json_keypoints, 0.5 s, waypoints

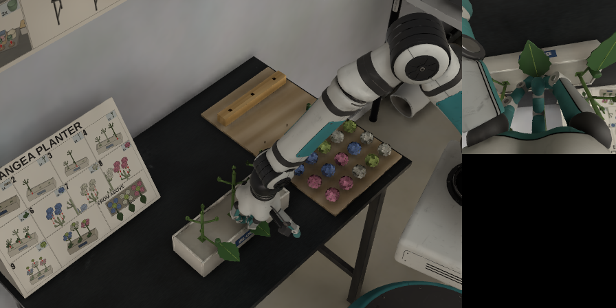R 515 202 104, 26 -7 -96, 95 21 24, 83, tips 0 -118 127, -7 3 131, 8 9 146, 10 -16 109, -13 -4 147. Base. Camera 37 1121 1545, 32 -56 -76, -87 -49 0
{"arm": {"points": [484.0, 210.4, 219.7, 466.2, 190.9, 91.7, 564.2, 212.4, 116.6], "thumb": [0.0, -118.0, 127.5], "index": [-7.4, 3.4, 130.8], "middle": [7.8, 9.0, 146.4], "ring": [10.4, -16.2, 109.1], "little": [-13.4, -4.0, 147.2]}, "base": [0.0, 0.0, 0.000]}

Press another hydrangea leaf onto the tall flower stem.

{"arm": {"points": [484.6, 208.8, 221.6, 467.5, 189.8, 93.9, 563.4, 210.7, 117.9], "thumb": [0.0, -118.1, 127.6], "index": [-7.1, 2.5, 132.0], "middle": [5.2, 8.0, 145.6], "ring": [10.9, -15.3, 111.5], "little": [-9.3, -1.8, 145.5]}, "base": [0.0, -0.1, 0.000]}
